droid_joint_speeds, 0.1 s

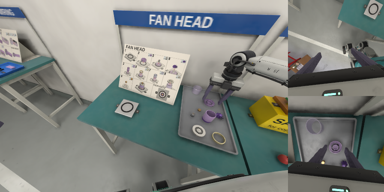R joints 90 70 -95 80 -89 85 -133, 473 -494 838, 0 0 -100, -60 -80 0, 75. L joints 9 122 17 117 131 -96 32, 303 356 1085, 0 0 -100, 0 -100 0, 128. Torso joints 301. Base. Head -10 45. Camera 150 -14 1273, 70 -12 -71, -17 -99 0

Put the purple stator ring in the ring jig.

[-0.09, -0.03, -0.02, -0.06, -0.01, -0.11, -0.03, 0.41, 0.01, -0.01, 0.00, 0.01, 0.00, 0.00, 0.00, 0.00, 0.000, 0.000, 0.000, 0.00, 0.00, 0.00]
